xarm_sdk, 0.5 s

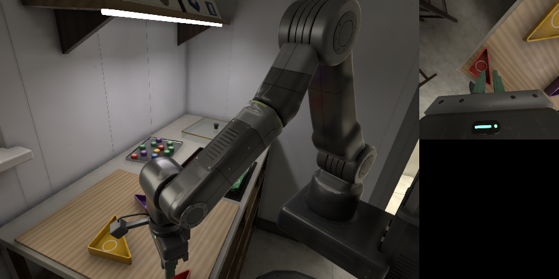R 216 526 75, 0 0 -100, 96 -29 0, 16. Base. Camera -76 727 548, 63 -66 -42, -71 -71 6
arm.set_servo_cartesian([216.1, 526.1, 74.9, -180.0, 0.0, 73.2])
arm.set_gripper_position(124)
base.move(0.0, 0.0, 0.0)

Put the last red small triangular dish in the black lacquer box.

arm.set_servo_cartesian([218.4, 527.0, 40.9, -180.0, 0.1, 73.7])
base.move(-0.2, -0.2, 0.0)
